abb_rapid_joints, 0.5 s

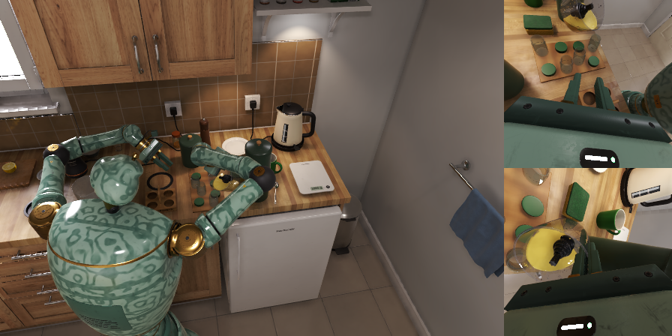R joints 125 44 -111 116 100 -111 -128, 552 -265 173, 56 -38 -73, 60 -43 68, 3. L joints 105 31 -95 85 -60 66 105, 523 2 162, -14 -77 -62, -99 14 5, 27. Torso joints 298. Base. Camera -591 -523 1215, 74 10 -67, 16 -99 2
T_ROB_R: MoveAbsJ [125.3,43.6,-110.6,115.8,100.4,-110.8,-128.2], vmax, fine, tool0;
T_ROB_R: g_MoveTo 3.4;
T_ROB_L: MoveAbsJ [105.2,30.8,-94.9,84.8,-59.7,66.3,105.0], vmax, fine, tool0;
T_ROB_L: g_MoveTo 26.5;
Set_torso [297.5];
Set_base [0.0,0.0,0.0];

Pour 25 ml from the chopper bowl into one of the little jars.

T_ROB_R: MoveAbsJ [125.5,43.7,-110.6,116.1,100.8,-111.0,-128.0], vmax, fine, tool0;
T_ROB_R: g_MoveTo 0.0;
T_ROB_L: MoveAbsJ [105.2,30.9,-94.9,84.8,-59.7,66.3,105.0], vmax, fine, tool0;
Set_base [-0.1,-0.2,0.0];
